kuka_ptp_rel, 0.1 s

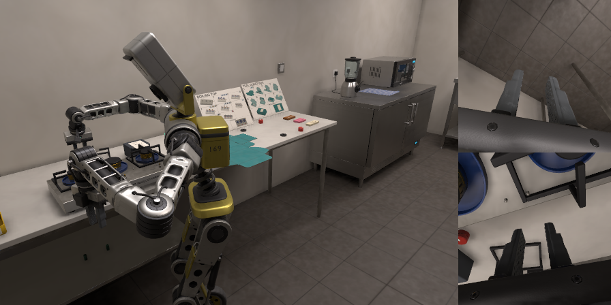R joints 96 51 -94 88 -103 94 -78, 521 -341 156, 12 -27 -95, 91 41 0, 27. L joints 55 72 -42 128 91 -107 102, 332 300 163, 0 0 -100, -77 63 0, 30. Torso joints 438. Base. Camera 83 1168 702, -17 -91 -37, -98 19 -3

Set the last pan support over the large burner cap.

R: PTP_REL {A1 -0.19, A2 1.75, A3 -0.18, A4 -1.85, A5 -0.77, A6 -0.66, A7 -2.64}
